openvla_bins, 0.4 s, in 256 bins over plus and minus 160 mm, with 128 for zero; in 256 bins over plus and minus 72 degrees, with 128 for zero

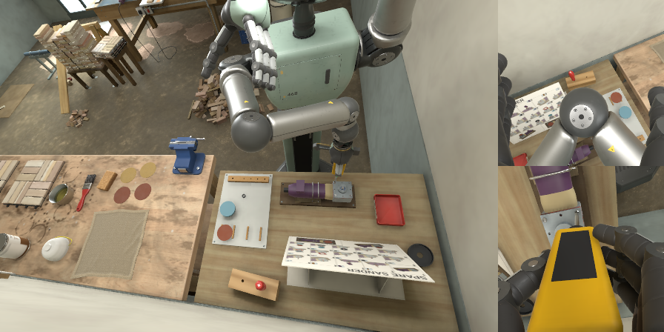R 344 -1 941, 23 47 85, 23 -88 42, 35, tips 0 -30 144, 23 20 146, 0 23 146, -23 20 146. L -29 -177 472, -21 95 23, -78 -31 54, 126, tips 0 76 145, 23 -74 147, 0 -74 147, -23 -74 147. Base. Camera 1087, -21 -48 -85

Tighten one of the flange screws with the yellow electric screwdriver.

128 127 126 128 128 128 42 128 128 128 128 128 128 128 128 128 128 128 128 128 128 128 128 128 128 255 128 128 128 128 128 128 128 128 128 128 128 128 128 128 128
